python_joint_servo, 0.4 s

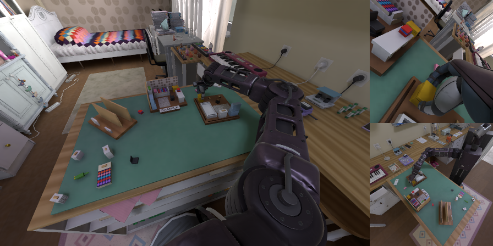R joints 89 75 -91 80 67 -58 36, 533 -511 58, -1 -3 -100, 91 -42 0, 35, tips 13 15 104, 20 62 106, 5 62 105, -8 35 47, -18 35 43. Torso joints 532. Base. Head -38 46. Camera 114 -74 465, 55 -41 -73, -62 -79 -1
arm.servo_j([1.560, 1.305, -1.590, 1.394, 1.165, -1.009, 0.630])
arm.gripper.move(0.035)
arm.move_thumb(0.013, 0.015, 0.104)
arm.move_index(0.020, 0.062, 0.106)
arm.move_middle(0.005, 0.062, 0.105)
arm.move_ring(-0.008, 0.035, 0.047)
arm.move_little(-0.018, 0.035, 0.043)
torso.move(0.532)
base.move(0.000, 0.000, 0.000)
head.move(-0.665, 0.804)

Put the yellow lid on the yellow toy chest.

arm.servo_j([1.551, 1.307, -1.591, 1.394, 1.166, -0.994, 0.625])
arm.gripper.move(0.020)
arm.move_thumb(0.013, 0.029, 0.102)
arm.move_index(0.019, 0.055, 0.104)
arm.move_middle(0.004, 0.055, 0.103)
arm.move_ring(-0.009, 0.036, 0.047)
